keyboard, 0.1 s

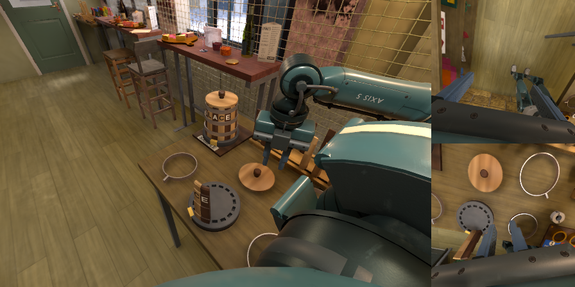R 139 337 318, 0 100 0, 93 0 -37, 26. L -535 128 -114, 0 100 0, 73 0 68, 110. Base. Head -43 41. Camera 1424, 0 66 75, 100 0 0

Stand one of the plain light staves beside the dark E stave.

R> d18 w3 e9
